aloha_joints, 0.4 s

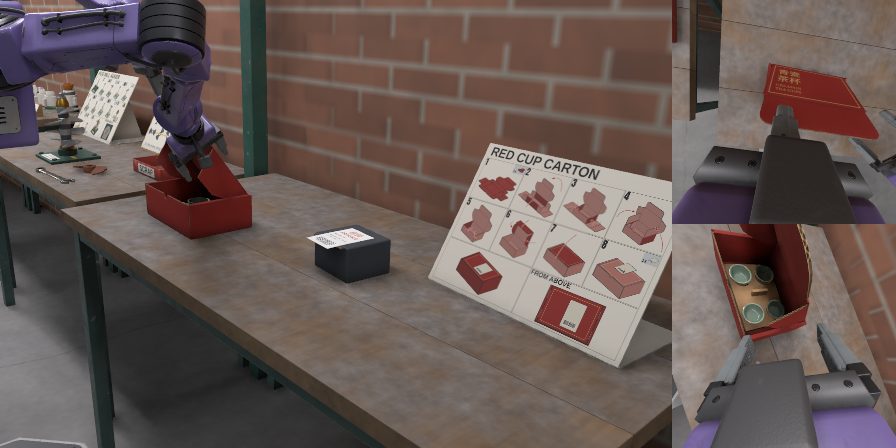R joints 109 55 48 128 -139 -28 25, 487 -91 189, 52 54 -66, 84 -17 52, 90. L joints 145 30 41 118 87 59 -125, 506 134 303, 40 0 -92, -2 -100 -1, 0. Torso joints 807. Base. Camera -185 -1387 509, 60 74 -31, 78 -63 2
[2.525, 0.518, 0.709, 2.059, 1.517, 1.033, -2.187, 0.00, 1.898, 0.968, 0.843, 2.227, -2.421, -0.495, 0.442, 0.96, 0.807, 0.000, 0.000, 0.000]

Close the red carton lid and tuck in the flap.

[2.388, 0.279, 0.876, 1.860, 1.620, 1.109, -2.155, 0.00, 1.766, 0.818, 0.904, 2.024, -2.530, -0.290, 0.285, 0.96, 0.807, 0.000, 0.000, 0.000]
